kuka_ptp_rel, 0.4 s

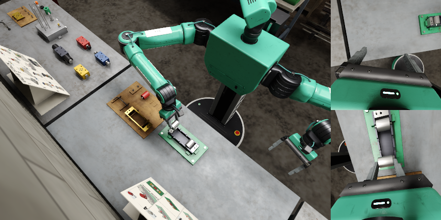R joints 90 35 -89 114 -86 73 -12, 506 -42 95, 0 30 -95, 100 0 0, 44. L joints 99 113 -78 140 -83 75 11, 359 439 196, 49 -15 -86, -31 -95 -1, 110. Torso joints 598. Base. Camera 917 257 1084, -38 -33 -86, -69 72 2

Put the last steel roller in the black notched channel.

R: PTP_REL {A1 -1.02, A2 -4.15, A3 -1.46, A4 -2.78, A5 -1.99, A6 -1.62, A7 1.38}
R: GRIP(33.6)
L: PTP_REL {A1 0.11, A2 -0.06, A3 0.26, A4 0.02, A5 0.19, A6 0.25, A7 0.11}
SET_torso({t1 -1.3})
